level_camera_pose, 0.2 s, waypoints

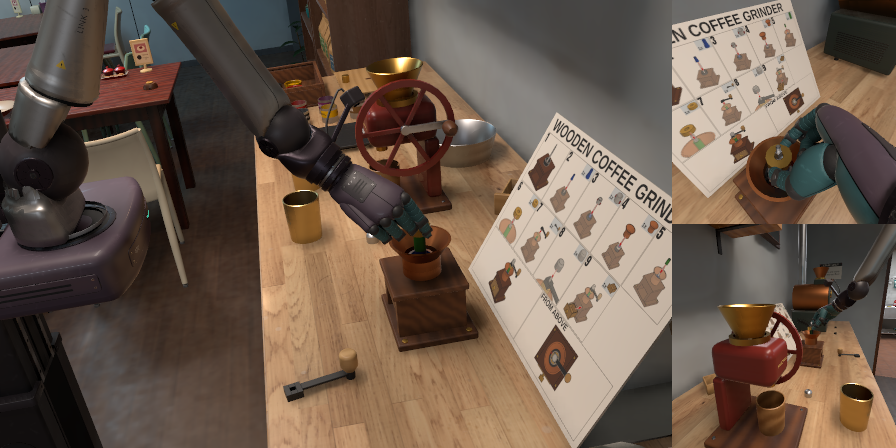R 59 477 868, 50 81 31, 53 0 -85, 13, tips 15 28 124, 15 68 125, 6 44 65, -10 41 58, -21 41 52. Base. Camera 1555, -6 47 88, 99 12 0
R515619467550581531553500415013t500500500i500500500m500500500r500500500l500500500 B500500500

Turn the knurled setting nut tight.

R515619467554581522538500408000t503530488i506470488m500500499r500500499
